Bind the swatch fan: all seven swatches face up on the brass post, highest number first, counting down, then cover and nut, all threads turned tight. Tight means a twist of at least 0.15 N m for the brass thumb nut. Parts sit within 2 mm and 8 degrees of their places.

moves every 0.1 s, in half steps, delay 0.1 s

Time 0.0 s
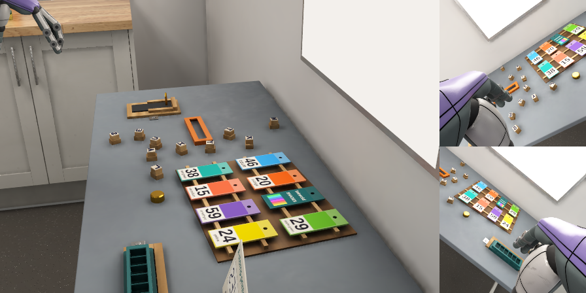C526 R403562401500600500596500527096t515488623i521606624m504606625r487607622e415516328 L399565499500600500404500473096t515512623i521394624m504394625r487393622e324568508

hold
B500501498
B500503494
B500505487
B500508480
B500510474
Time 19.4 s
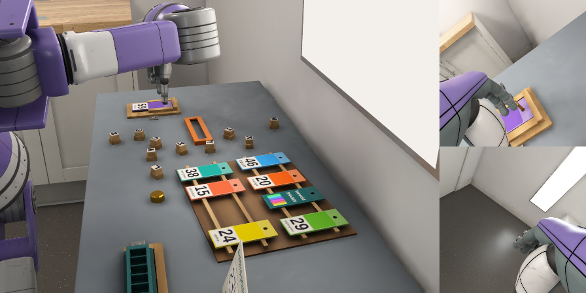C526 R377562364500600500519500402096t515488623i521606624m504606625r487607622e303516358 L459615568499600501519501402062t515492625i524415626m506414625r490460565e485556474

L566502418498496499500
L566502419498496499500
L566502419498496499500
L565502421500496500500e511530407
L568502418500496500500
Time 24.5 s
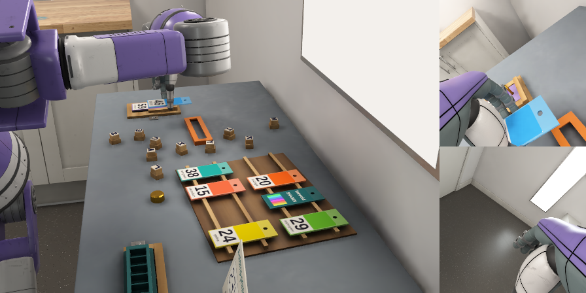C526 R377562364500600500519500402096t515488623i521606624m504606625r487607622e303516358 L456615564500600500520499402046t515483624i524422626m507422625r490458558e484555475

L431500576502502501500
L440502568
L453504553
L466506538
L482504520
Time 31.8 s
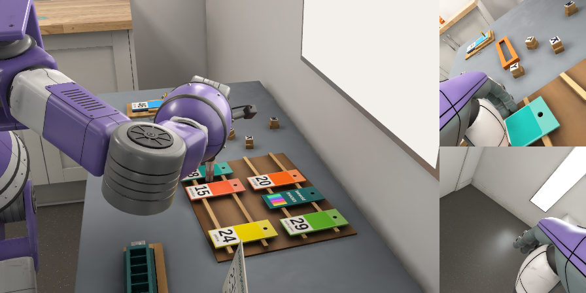C526 R377562364500600500519500402096t515488623i521606624m504606625r487607622e303516358 L485627488500600500529500404055t515488624i524418625m507417625r490460566e471575392

hold
Lt500496500i500505500m500505500
Lt500501500i500505500m500505500
Lt500499500i500501500m499500500
Lt500493500i500501500m500501500r500500498
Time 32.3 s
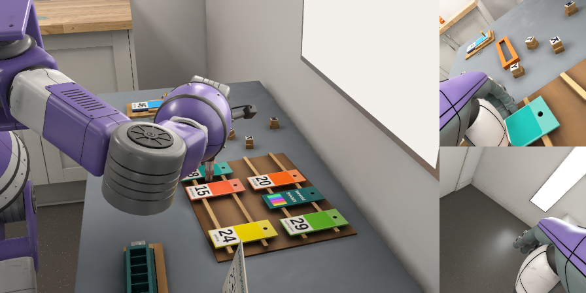C526 R377562364500600500519500402096t515488623i521606624m504606625r487607622e303516358 L485627488500600500529500404048t515487624i524424626m507424625r490460566e471575392

Lt500490499r500500497
L500500500i500503500m500503500r500500497
L500488500i500505499m500504499r500500497
L501474504r500500497
L500458515m500505499r500500497
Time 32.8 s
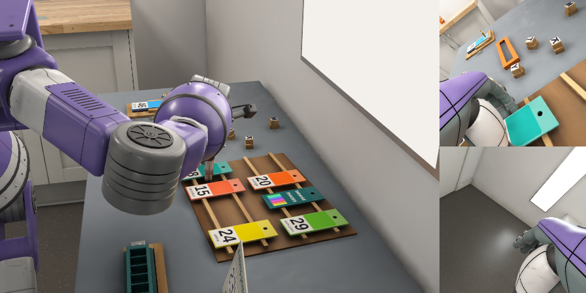C526 R377562364500600500519500402096t515488623i521606624m504606625r487607622e303516358 L485625488500600500529500404046t515484624i524423625m506423625r490460562e472574392

L496452528
L485464556500502500500t501492499i499504500m500504499r500499498
L472484581
L460494592500502500500
L455496593500504500500r500499499
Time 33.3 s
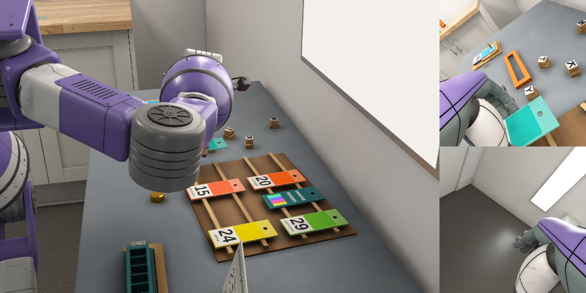C526 R377562364500600500519500402096t515488623i521606624m504606625r487607622e303516358 L480617502500600500528500404046t515484624i524423626m507423625r490459559e483570407

L455498589500504500500
L453498588502504501500
L452498590502504501500
L452498590
L452498590500504500500
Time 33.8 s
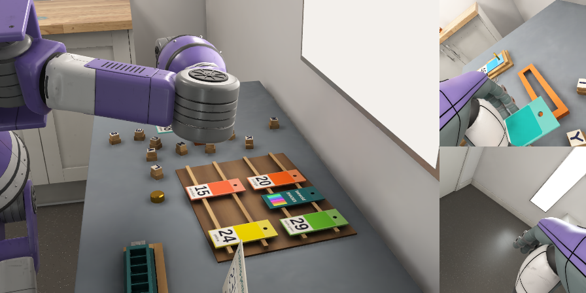C526 R377562364500600500519500402096t515488623i521606624m504606625r487607622e303516358 L467616527500600499525500403046t515484624i524423626m507423625r490458558e491565435

L453496588
L452496590502504501500
L455498589
L456498591502504499500
L455498593
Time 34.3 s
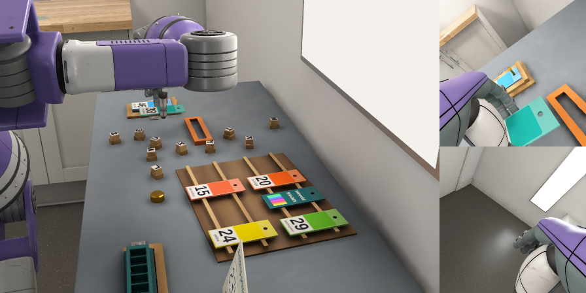C526 R377562364500600500519500402096t515488623i521606624m504606625r487607622e303516358 L455616552500600499521500402046t515484624i524423626m507423625r490458558e488557465

L455500589500504500500
L455500589
L460500584
L466500573
L472502558
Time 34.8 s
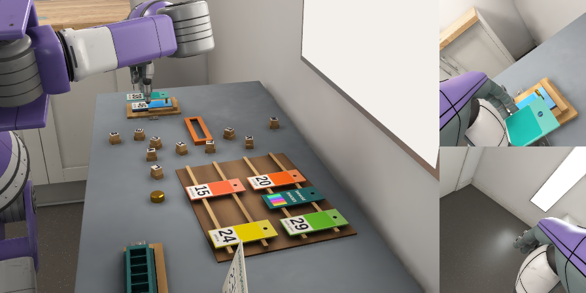C526 R377562364500600500519500402096t515488623i521606624m504606625r487607622e303516358 L443616576500600499519499402046t515484624i524423626m507423625r490458558e476552489

L479506542
L491506522
hold
L502500499502502501500
L501500498
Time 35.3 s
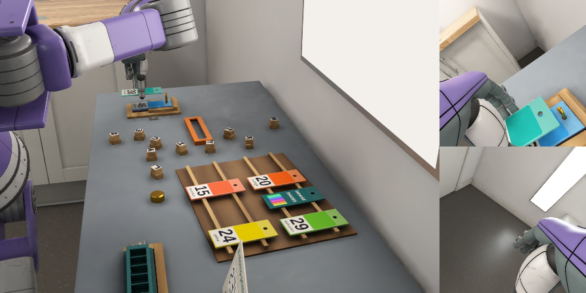C526 R377562364500600500519500402096t515488623i521606624m504606625r487607622e303516358 L439616584500600500519500402046t515484624i524423626m507423625r490458558e471552494

hold
L502500501
L514502502501500498500
L526502504
L528504504501500498500
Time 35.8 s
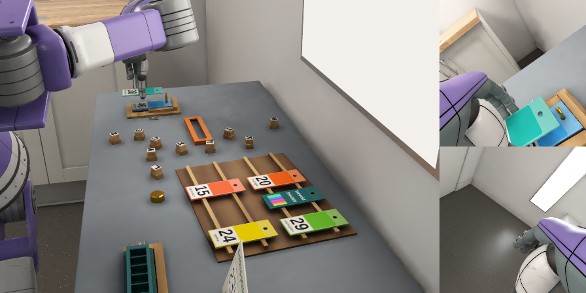C526 R377562364500600500519500402096t515488623i521606624m504606625r487607622e303516358 L441617584501600500518500402046t515484624i524423626m507423625r490458558e472552494

L522504502501500498500
L512506502501500498500
L504508501
L499508502
hold
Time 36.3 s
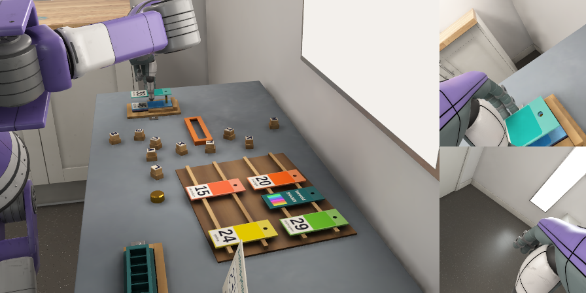C526 R377562364500600500519500402096t515488623i521606624m504606625r487607622e303516358 L445618585502600501518500402046t515484624i524423626m507423625r490458558e472553493

L499502498
L499502496
L502502499
L504502501
L501502502
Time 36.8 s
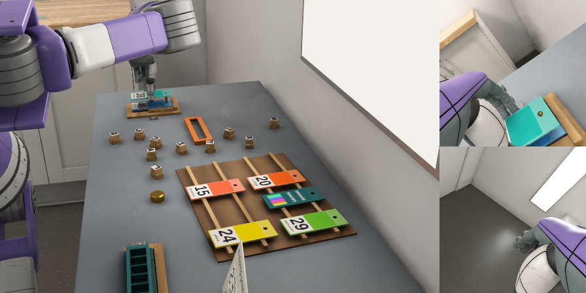C526 R377562364500600500519500402096t515488623i521606624m504606625r487607622e303516358 L445619585502600501518500402046t516484624i524423626m507423625r490458558e472553493

L498502501
hold
hold
hold
L501510498499500502500
